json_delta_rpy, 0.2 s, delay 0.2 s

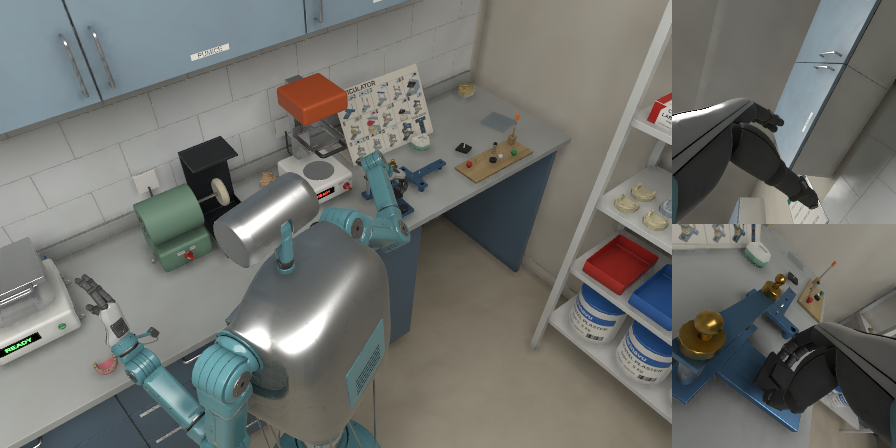R 137 -772 957, 0 0 -100, -46 -89 0, 46, tips 15 17 124, 24 78 125, 6 77 125. L 498 217 1237, 97 -6 22, 23 9 -97, 96, tips 15 12 123, 21 -106 124, 4 -106 125. Base. Camera -455 584 2232, 38 -61 -70, -86 -50 -3

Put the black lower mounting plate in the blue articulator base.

{"right": {"position": {"x": -0.4, "y": -0.1, "z": -3.6}, "grip": 0.33}}
